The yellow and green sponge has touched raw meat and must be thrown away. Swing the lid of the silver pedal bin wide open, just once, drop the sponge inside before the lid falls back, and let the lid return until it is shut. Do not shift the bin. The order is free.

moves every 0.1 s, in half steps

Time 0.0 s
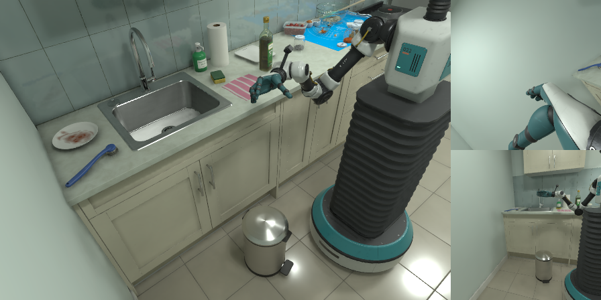C542 R532633461517509402405476481096t515488623i521606624m504606625r487607622l472604602e598687550

R503496499t500501500i500499500m500499500r500499500l500499500
R495498504507502504500t500505501i500495501m500495500r500495500l500497502
R483500514516506509500i500493501
R473504524526510514500t500505501m500495500r500495500
R465504531533512515500t500505501m500499500r500497500l500497502
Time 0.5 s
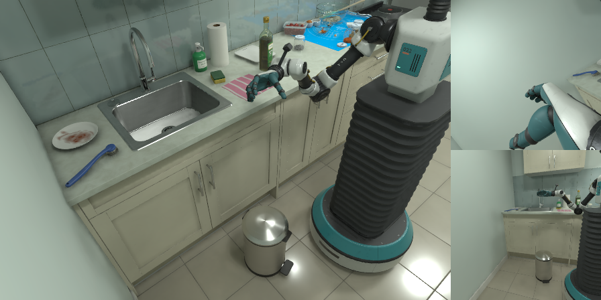C542 R527634464512522403406472482090t515494624i521598625m504601625r488600622l472601604e595684552

R463506535534514516500t500514502i500495501m500497500
R459506537533516518500t500504501i500498500m500499500r500499500
R458506539533516518500t500497499i500501500m500498500
R457504541535516519500
R458506543535516519500
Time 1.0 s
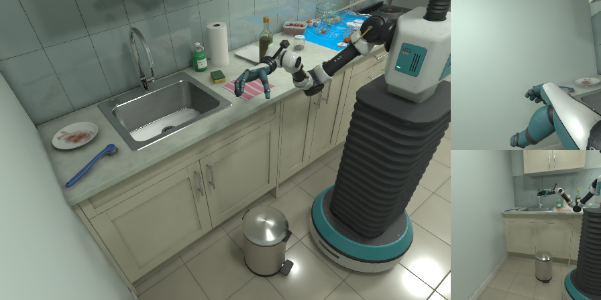C542 R516638475495549413408463485087t515496624i521598626m504598625r488599622l472599605e589679557

R457506545535518519500
R458508548533518518500t500499500
R457508550533518518500
R457506554533518518500
R456506556532518520500
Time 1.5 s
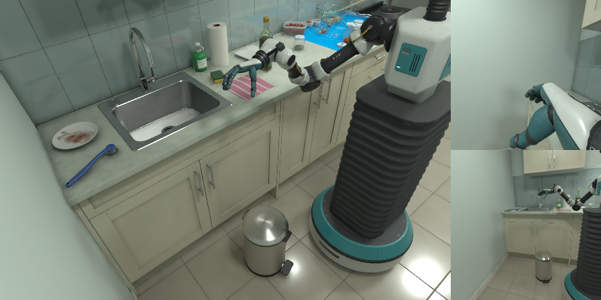C542 R504641488474569433413453486088t515495624i521598626m504598625r488599622l472599605e586675560

R457506559532518520500
R457508559532520520500
R459508562533520518500
R461508563533518518500
R462508566534516516500
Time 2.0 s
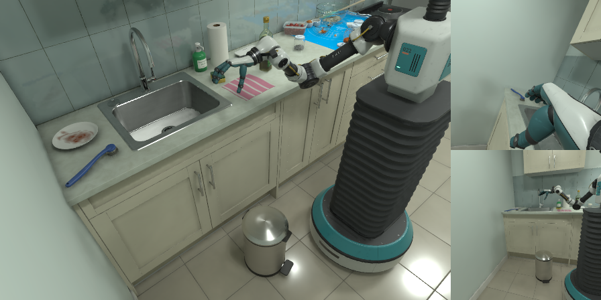C542 R492644504454578459419444485088t515495624i521598626m504598625r488599622l472599605e585672563

R463508569535518515500
R465508572536518513500
R469512574537518511500
R470512577538516509500
R472512581540516506500
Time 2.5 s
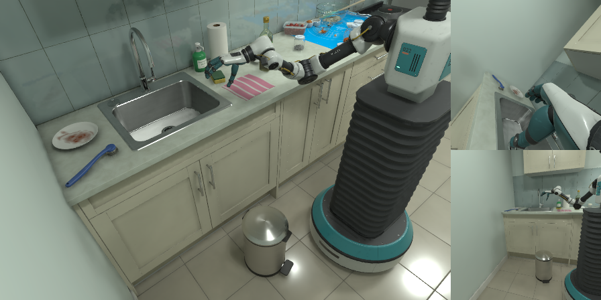C542 R482648524443581491421442478088t515495624i521598626m504598625r488599622l472599605e584670568

R474514586539516503500
R476516590538516500500
R479518593539516496500
R482518597538514493500
R486520602538514489500
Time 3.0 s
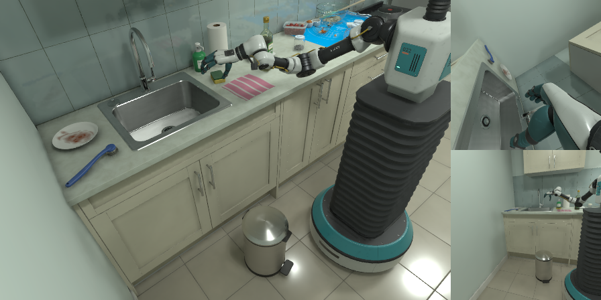C542 R476653549446580525417453471088t515495624i521598626m504598625r488599622l472599605e584665576

R488522605537514486500
R491522609534514484500
R496526612531512480500
R501528612527510476500
R504532609523510474500
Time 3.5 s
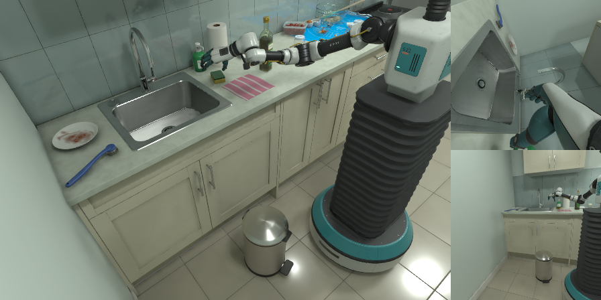C542 R475660577463578551408476470088t515495624i521598626m504598625r488599622l472599605e585657587

R507536609519508474500
R511540606517504473500
R513544602511502472500
R513550589505500473500
R513548573501498478500
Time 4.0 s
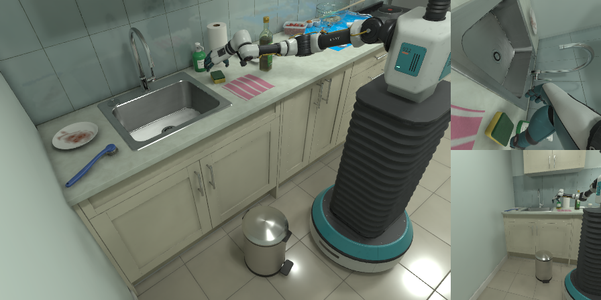C542 R477672602482578560404501471088t515495624i521598626m504598625r488599622l472599605e586649595

R512544554500496484500
R508528532499496490500
R504512514
R504498502
hold
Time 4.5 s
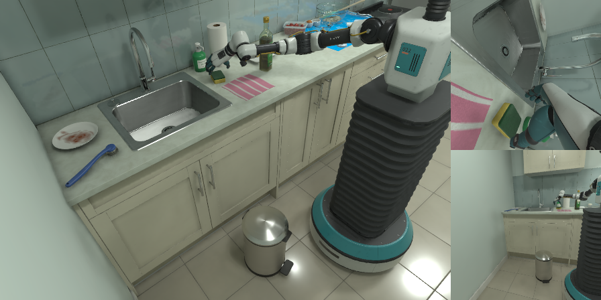C542 R478678608486580559405507469088t515495624i521598626m504598625r488599622l472599605e587647596

hold
hold
hold
R505494498
R506494497
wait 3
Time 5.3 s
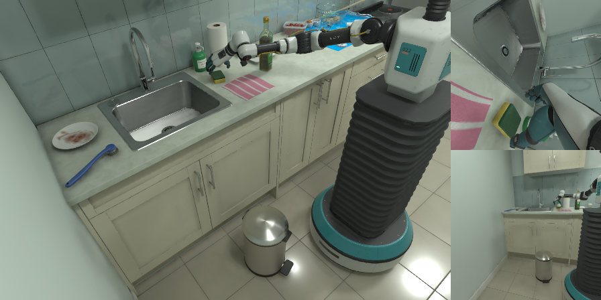C542 R479678608486580559405507469088t515495624i521598626m504598625r488599622l472599605e587646597

R501510519498496499500
R501526537496494500500
R498542549498496504500
R498548542500496504500
R496550532500498504500
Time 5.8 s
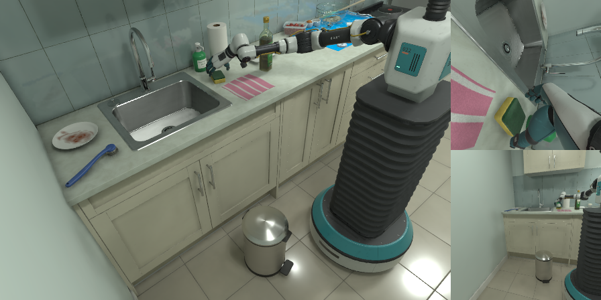C542 R478685616483580557406505466088t515495624i521598626m504598625r488599622l472599605e588647598

R497546523500498504500
R498540517
R501532512499498502500
R502518505
hold
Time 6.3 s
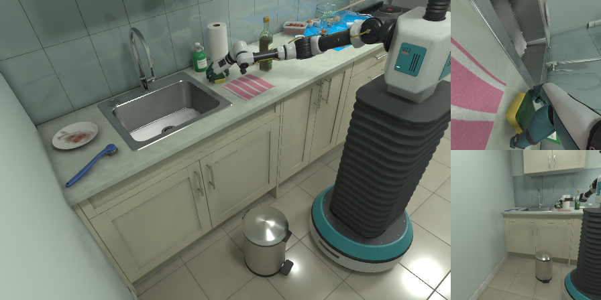C542 R476695620481581556407503464088t515495624i521598626m504598625r488599622l472599605e587652594

hold
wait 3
R505494498
hold
hold
hold
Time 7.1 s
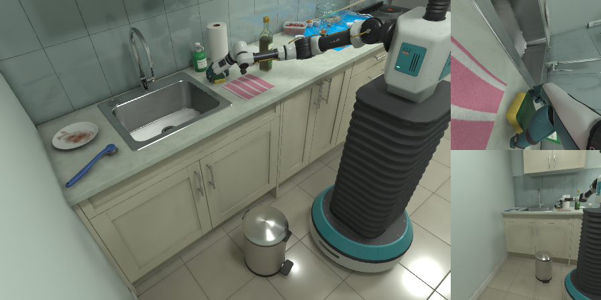C542 R476695620481581556407503464088t515495624i521598626m504598625r488599622l472599605e587652594

Rt503517500i501512496m500485500r500487500
Rt503523500i502518494m500484500r500482501
Ri503516494m500485500r500482500
Ri503513494m500489500r500488500
Ri502510494
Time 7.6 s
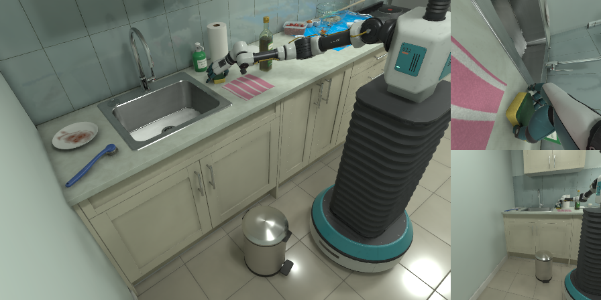C542 R476695620481580556407503464071t518514625i525620617m504580626r487578622l472599605e587652594

Ri501509494
Rt500504500i500507495
hold
Ri501507495
Ri501506495
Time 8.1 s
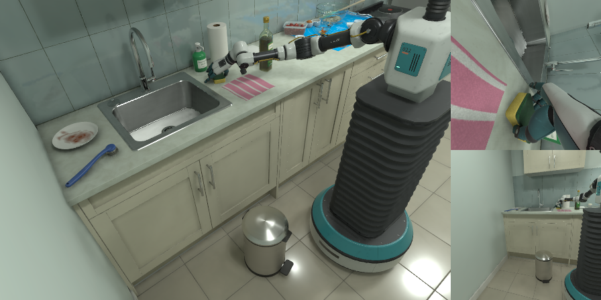C542 R476695620481580556407503464075t518514625i525629612m504579626r488577622l472599605e587652594

Ri501506495
Ri500506495
Ri500506495
R499488493496498503500i501506494
R491476479490494506500i501506494
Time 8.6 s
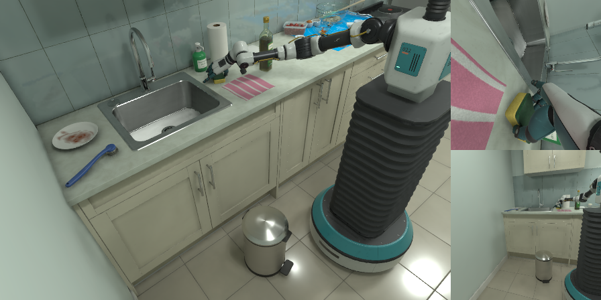C542 R475694619480581555407502463078t518514625i526636606m504579626r488576622l472599605e587652594

R481462464484490512500i501506494
R472454451478486515500i501506494
R467450439474484518500i501505494
R465450431471482521500i500504495
R467452427470482522500i500504495
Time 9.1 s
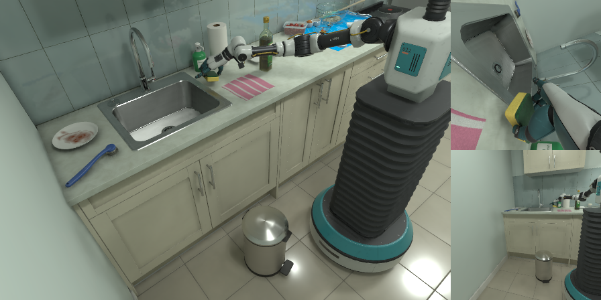C542 R466685605463586534413481454082t519514625i527643598m504579626r488576622l472599605e585649594

R469454424470482522500
R470456420470484522500
R471460419471486523500
R472462417471486525500
R475464416471486525500
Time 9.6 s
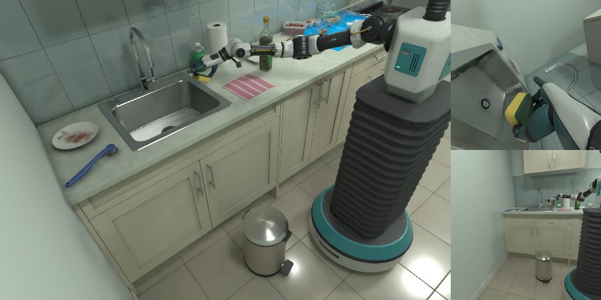C542 R458676587445583509425456451083t519514625i527645596m504578626r488576622l472599605e583649590

R479468418471488523500
R481472422473490520500
R488476439480494516500
R497484469
hold
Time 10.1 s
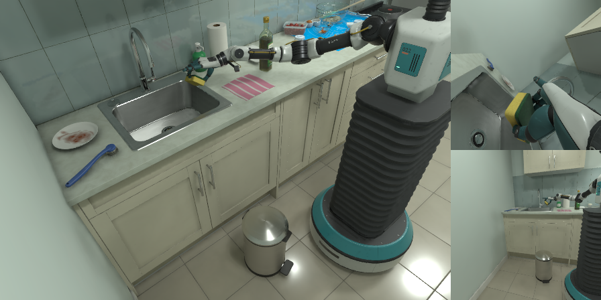C542 R452670571433574490436437457083t519514625i527645596m504578626r488576622l472599605e580652584

hold
R507496499
hold
hold
hold
R505496491499498502500
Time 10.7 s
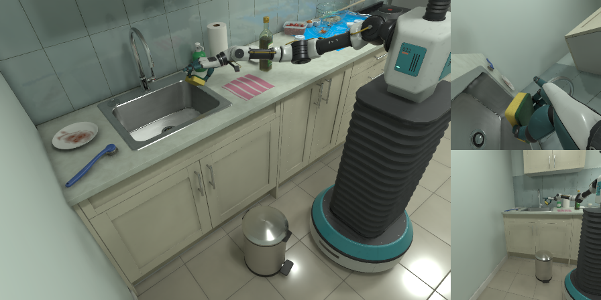C542 R453670571433574490436436456083t519514625i527645596m504578626r488576622l472599605e580652585

R501500473494498503500
R497506446486496508500
R493510417480496512500
R493512391475496516500
R493512366469498520500
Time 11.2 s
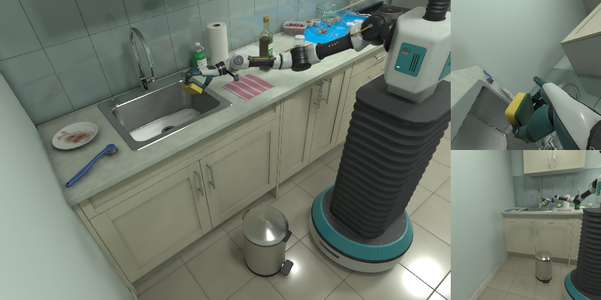C542 R450673553427565478444425465083t519514625i527645596m504578626r488576622l472599605e579657577

R496508352464500519500
R498504340461504518500
R505498336460508515500
R513494334460510510500
R520490340463510505500e502522403
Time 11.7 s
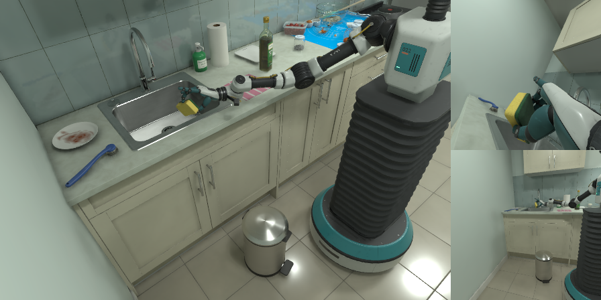C542 R449674513419546464453412495083t519514625i527645596m504578626r488576622l472599605e577666554

R525488354468510501500e504514413
R525488375474510497500
R527490392478508495500
R522488417484506496500
R518490446488504496500
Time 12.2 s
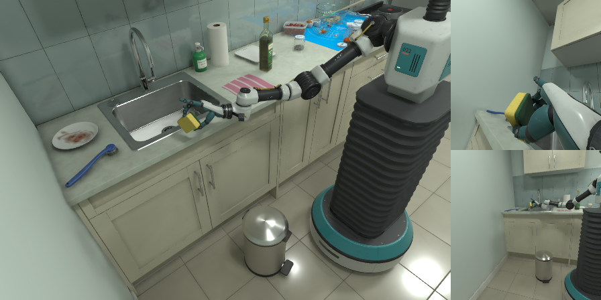C542 R454673486417540461451414516083t519514625i527645596m504578626r488576622l472599605e579669535

R512492474
hold
hold
hold
R506498497501500498500
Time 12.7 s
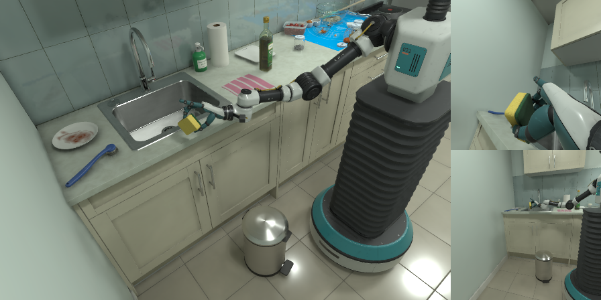C542 R454673484417540461450415517083t519514625i527645596m504578626r488576622l472599605e579669533

R518512476497504494500
R532530454490510490500
R547548434484516482500
R558556427481520476500
R561558429481522472500
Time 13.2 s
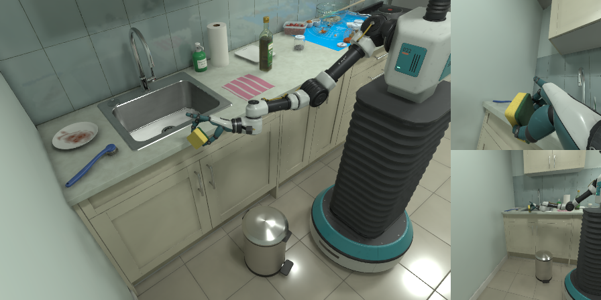C542 R463684471419548465442425532083t519514625i527645596m504578626r488576622l472599605e584672525

R564560432481522472500
R565560439482522470500
R569558444483520468500
R570556447484518466500
R572554450484518466500
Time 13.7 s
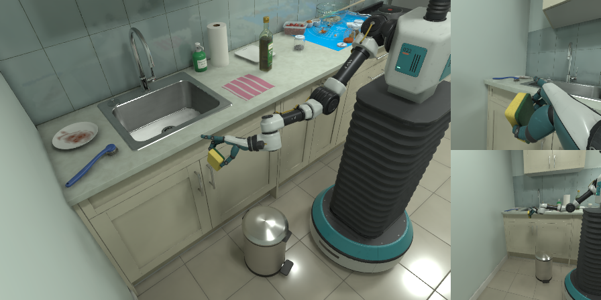C542 R478698458427562470433446551083t519514625i527645596m504578626r488576622l472599605e593675512

R574552451484518466500
R575552454485518465500
R576550457487518466500
R579550459488518464500
R583548461488516464500
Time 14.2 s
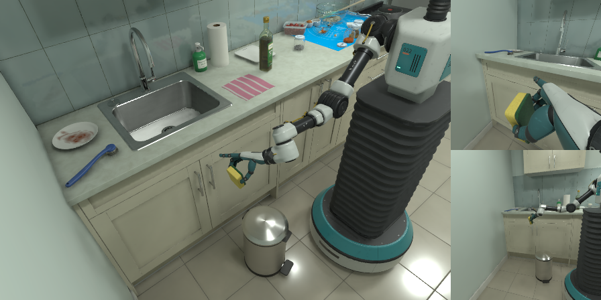C542 R499714446445579472431477568083t519514625i527645596m504578626r488576622l472599605e599674503

R584546462486516463500
R585544464488516464500
R589544466489516462500
R591544467490516463500
R591542470490516463500
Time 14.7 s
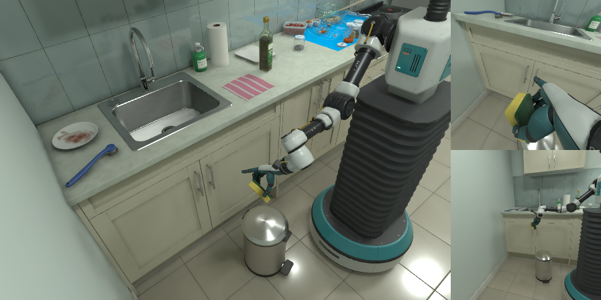C542 R521726437468589469438505578083t519514625i527645596m504578626r488576622l472599605e603672497

R595542472491516461500
R595540476493516462500
R597540477493516462500
R598538478494516460500
R598536483494514460500
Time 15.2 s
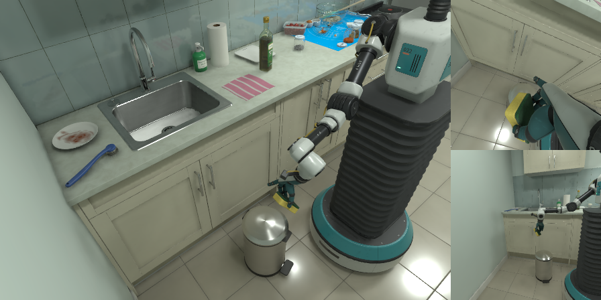C542 R545737431493594466455527585083t519514625i527645596m504578626r488576622l472599605e605670492

R597534484494514460500
R597534489496514461500
R593530489496514461500
R582524492498512467500
R566518495498510474500
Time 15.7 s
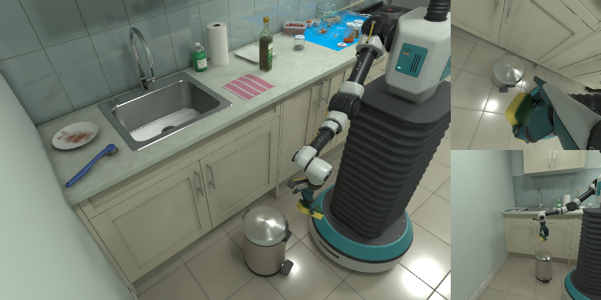C542 R568745428517591462476541588083t519514625i527645596m504578626r488576622l472599605e606669491

R541510500500506484500
R518504501
R503498499498500499500
hold
hold
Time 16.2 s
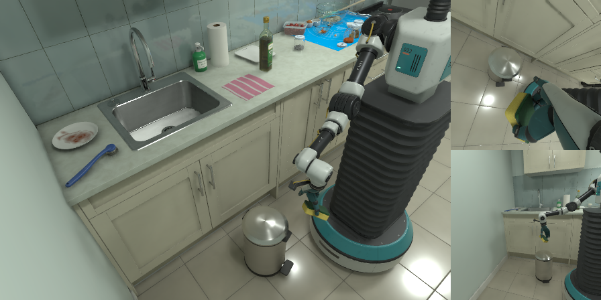C542 R571746428521590461480543588083t519514625i527645596m504578626r488576622l472599605e606669491

R502496501
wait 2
R502498501
R502506501e498506499
R502516501e498520499
R504528500e501538498
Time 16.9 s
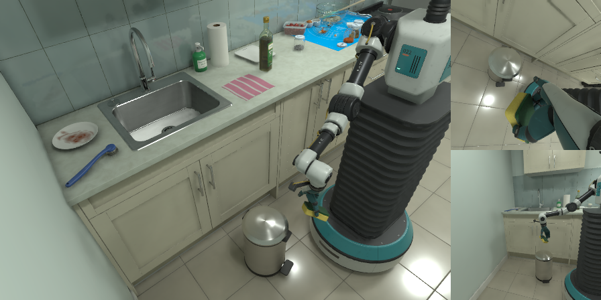C542 R571749428521590461480543588083t519514625i527645596m504578626r488576622l472599605e606671491

R504536500e503550499
R503544499e501552498
R503550499500500500500e496550498
R503546499e499552497
R502540501e503556499
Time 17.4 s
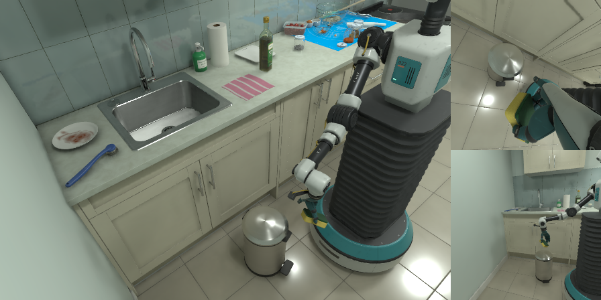C542 R571761428522590461480543588083t519514625i527645596m504578626r488576622l472599605e607683491

R502538501e504556500
R502538501e503556499
R504538500e505556498
R503536499e504556497
R503536499500500500500e504556497
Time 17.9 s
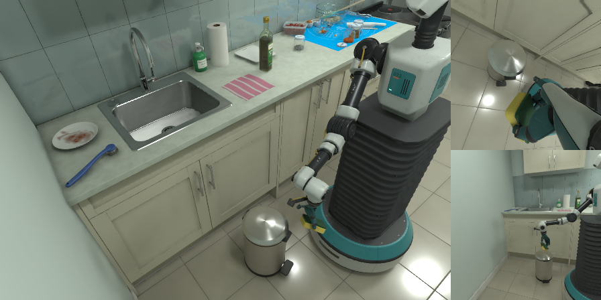C542 R571771429522590461480543588083t519514625i527645596m504578626r488576622l472599605e608697491

R503540499e501556498
R504540500e505560498
R502542501e504560497
R502540501e504560497
R502540501e504558497
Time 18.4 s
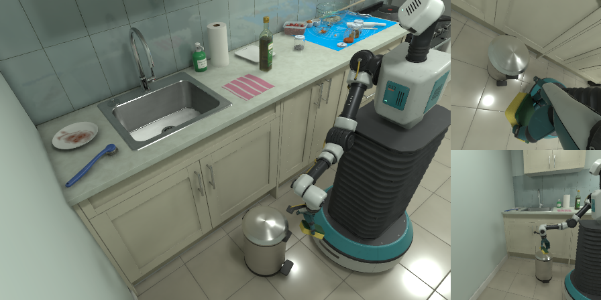C542 R572782429522590462480543588083t519514625i527645596m504578626r488576622l472599605e610712491

R503538499500500500500e504558497
R502540501e504560497
R502542501e504562497
R502540501e505560496
R503540499e505558496
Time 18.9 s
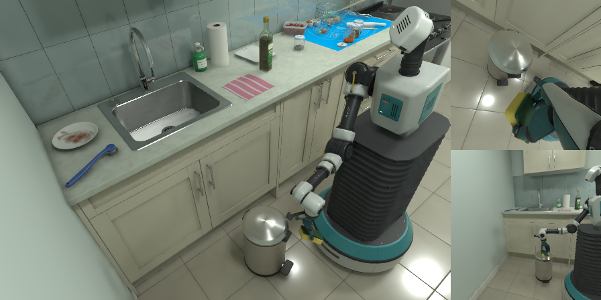C542 R572793429522590462480543588083t519514625i527645596m504578626r488576622l472599605e611727491

R503540499e505560496
R503540499e505562496
R504546502503500499500e505562496
R509558505504500497500e502564496
R513572509505500496500e501566498
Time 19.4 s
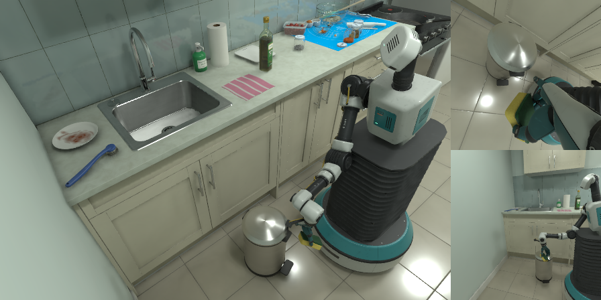C542 R572804429523590463480542589083t519514625i527645596m504578626r488576622l472599605e613742490

R517584511504500493500e499566502
R517582511504500493500e499566502
R515570510506500494500e503568499
R513550509e505560498
R509530505e503536499
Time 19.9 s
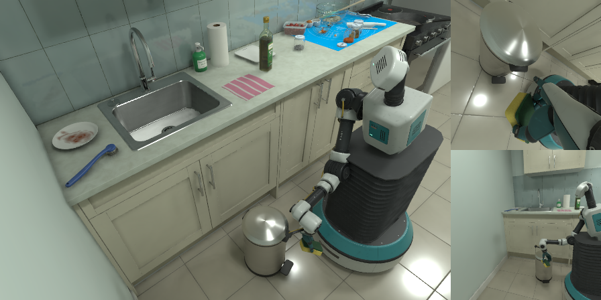C542 R576823432527590466483539590083t519514625i527645596m504578626r488576622l472599605e614759491

R504510502500500500500e497510501
hold
hold
hold
hold
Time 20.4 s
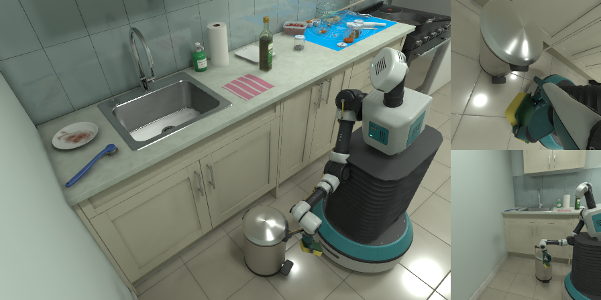C542 R576824432527590466483539590083t519514625i527645596m504578626r488576622l472599605e614760491

R497524496504506505500
R491550491508510511500
R488568489508512518500
R486572488506510522500
R489568492504508522500
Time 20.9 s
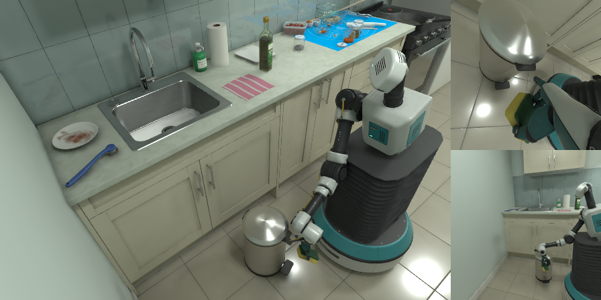C542 R573838429514594469485532593083t519514625i527645596m504578626r488576622l472599605e609756487

R489560494501504523500
R493554496497502523500
R492548498495500522500
R484538505492498519500
R473524513494496515500
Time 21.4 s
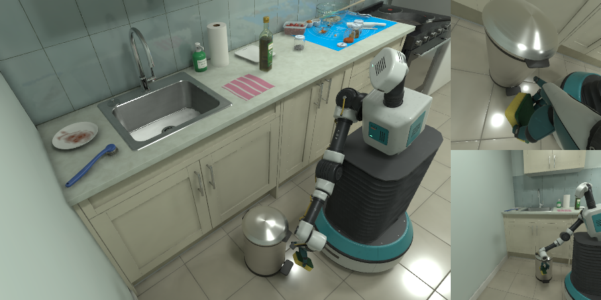C542 R568851429497594466480533592083t519514625i527645596m504578626r488576622l472599605e601749481

R471514521496498512500
R472496521501500507500
R480482516505506503500
R483466507506512501500
R485454499508514502500
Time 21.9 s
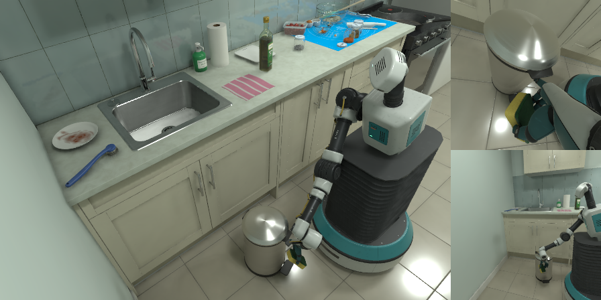C542 R562848432492594468483530594083t519514625i526644596m504578626r488576622l472599605e600750483

R491452500510514499500i501502498
R489446499513512498500i502505493
R487442500513512498500
R487438502513512498500i503504493
R484436505513512500500i504504494
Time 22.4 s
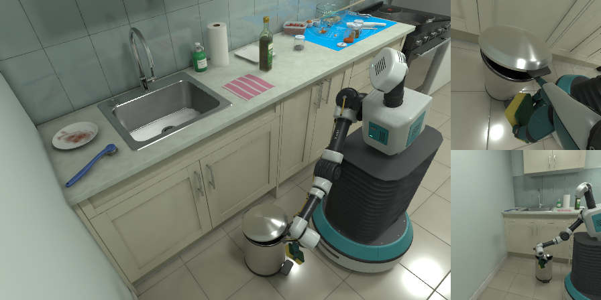C542 R558836432490597478494521598084t519514625i528648591m504578626r488576622l472599605e599748481

R476434510517510502500i503504493
R468432517517510507500
R459428525518510512500i500502496
R453426532519508515500i499500500
R447422535518506517500i497498503
